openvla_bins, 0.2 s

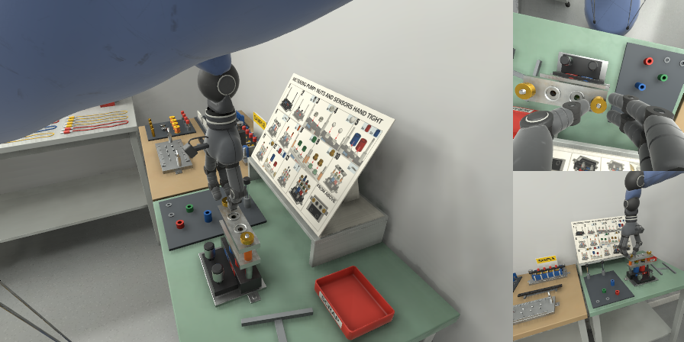R -67 58 687, 1 85 53, -50 -45 74, 28, tips 0 -26 176, 15 25 178, -15 25 178. Camera 1435, -2 -85 -53

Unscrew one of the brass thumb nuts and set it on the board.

128 129 129 130 189 166 36 128 131 128 128 124 128 128 124 128
